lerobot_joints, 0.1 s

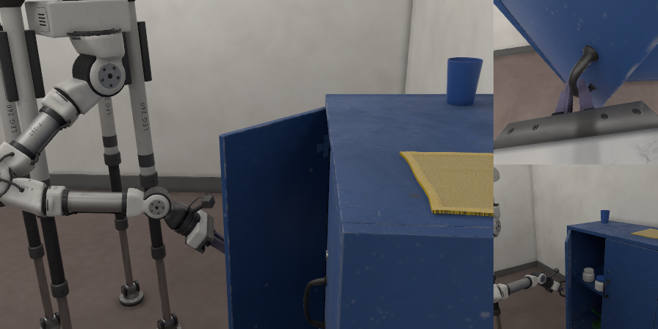R joints 85 60 -134 131 -149 32 11, 572 152 555, 42 65 -63, 83 -56 -3, 12. Torso joints 493. Camera 1431 -448 1171, -75 57 -35, 61 79 -3
{"j1.pos": 84.9, "j2.pos": 59.7, "j3.pos": -134.2, "j4.pos": 130.6, "j5.pos": -148.6, "j6.pos": 31.9, "j7.pos": 11.0, "grip.pos": 11, "t1.pos": 492.7}

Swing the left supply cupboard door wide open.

{"j1.pos": 84.9, "j2.pos": 59.6, "j3.pos": -134.3, "j4.pos": 130.6, "j5.pos": -148.7, "j6.pos": 31.9, "j7.pos": 11.0, "grip.pos": 33, "t1.pos": 492.7}
